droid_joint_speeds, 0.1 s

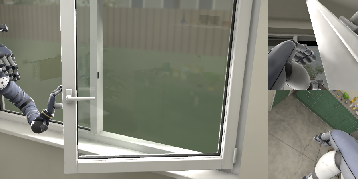R joints 140 17 -85 108 -76 94 -88, 373 23 1456, 0 0 -100, 100 0 0, 96, tips 15 -12 123, 21 106 124, 4 106 125, -13 107 122, -28 104 102. L joints -21 50 -15 128 74 89 -82, 383 407 1292, 66 70 27, 21 17 -96, 45, tips 15 -17 124, 21 -76 125, 4 -77 125, -12 -77 121, -28 -79 109. Torso joints 877. Camera 1311 -810 1705, -42 88 -24, 90 44 3

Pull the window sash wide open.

[0.01, -0.02, 0.00, -0.01, 0.01, 0.00, 0.01, 0.00, 0.000, 0.000, 0.000, 0.000, 0.000, 0.000, 0.000, 0.000, 0.000, 0.000, 0.000, 0.000, 0.000, 0.000, 0.000, 0.12, 0.00, -0.11, 0.02, 0.04, -0.15, 0.06, 0.53, 0.000, 0.000, 0.000, 0.000, 0.000, 0.000, 0.000, 0.000, 0.000, 0.000, 0.000, 0.000, 0.000, 0.000, 0.000, 0.000]
